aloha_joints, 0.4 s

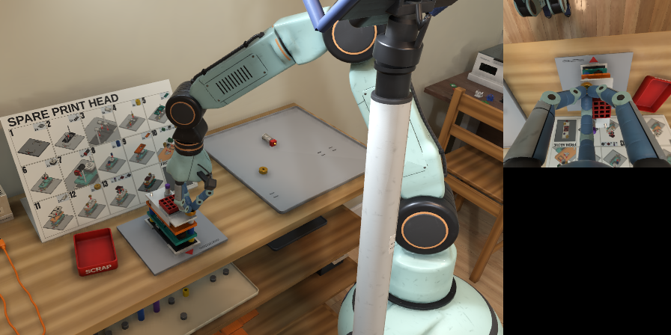R joints -36 17 106 -7 50 -15, 363 268 127, 0 0 -100, 57 82 0, 2, tips 0 -10 146, 8 4 146, -7 3 146. Torso joints 251. Base. Camera -354 725 826, 61 -54 -57, -63 -77 6
[-0.630, 0.294, 1.846, -0.122, 0.878, -0.259, 0.01, 0.000, -0.010, 0.146, 0.008, 0.004, 0.146, -0.007, 0.003, 0.146, 0.251, 0.000, 0.000, 0.000]

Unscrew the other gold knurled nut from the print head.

[-0.626, 0.308, 1.845, -0.124, 0.867, -1.170, 0.04, 0.000, -0.009, 0.147, 0.009, 0.005, 0.146, -0.008, 0.008, 0.147, 0.251, 0.000, 0.000, 0.000]
